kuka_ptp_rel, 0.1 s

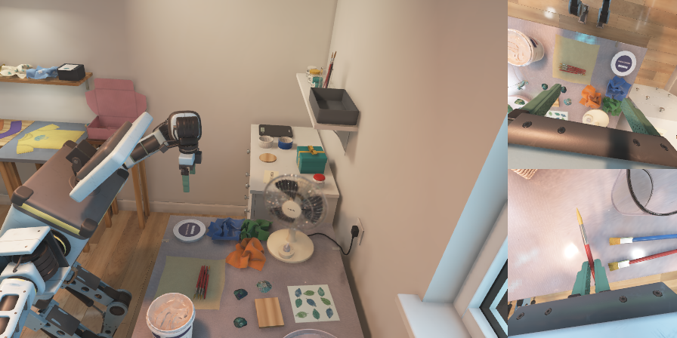R joints 132 84 -111 69 -85 80 -17, 423 -691 60, 0 0 -100, 3 -100 0, 9. L joints 150 23 -76 86 -64 115 -108, 461 105 406, 0 0 -100, 0 100 0, 110. Torso joints 336. Base. Camera 683 -988 1129, 1 86 -52, 100 3 6

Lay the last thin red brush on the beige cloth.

R: PTP_REL {A1 1.24, A2 0.34, A3 1.56, A4 1.32, A5 -0.98, A6 2.56, A7 -1.09}
R: GRIP(7.2)
L: PTP_REL {A1 -0.01, A2 -0.02, A3 -0.01, A4 -0.05, A5 -0.02, A6 0.00, A7 -0.04}
